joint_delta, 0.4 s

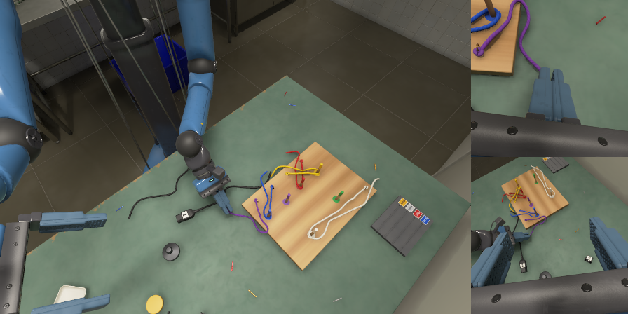R joints 7 57 71 61 -112 122, 691 -103 416, 8 81 -58, 100 -10 0, 94. L joints -25 0 98 -33 -60 -135, 564 105 33, 73 17 -66, 23 -97 0, 3. Torso joints 728. Base. Camera 811 56 762, -48 17 -86, 38 92 -3

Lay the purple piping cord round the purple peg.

L419482610459361544497 B500500500
